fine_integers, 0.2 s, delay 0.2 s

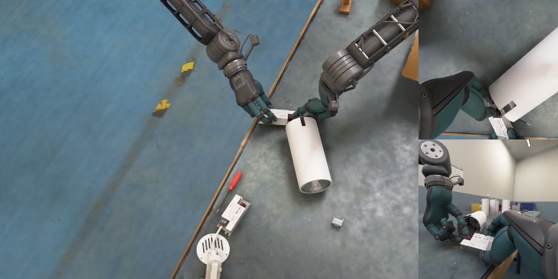R 474 209 26, 13 71 -69, 83 31 47, 34, tips 16 23 124, 23 73 125, 7 72 125, -10 43 56. L 453 287 30, 28 -72 -64, 34 -55 76, 5, tips 15 -33 124, 16 -62 125, 7 -44 75, -10 -40 66. Base. Camera 1242 498 1352, -42 -27 -87, -42 90 -8
47354,20904,2594,-13255,-23128,-10756,3373,1575,2340,12383,2338,7268,12530,686,7158,12479,-995,4340,5557,45260,28651,3025,21991,5515,1351,513,1463,-3261,12441,1565,-6154,12469,661,-4394,7460,-1001,-4049,6562,0,0,0

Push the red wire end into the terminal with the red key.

47098,20937,2066,-13208,-23217,-10698,1904,1099,5440,11283,2196,5198,11998,603,5441,11874,-994,4280,5582,45279,28777,2945,21919,5045,1407,332,1475,-3387,12442,1566,-6060,12524,659,-4389,7401,-1003,-4049,6573,-1,-8,-3
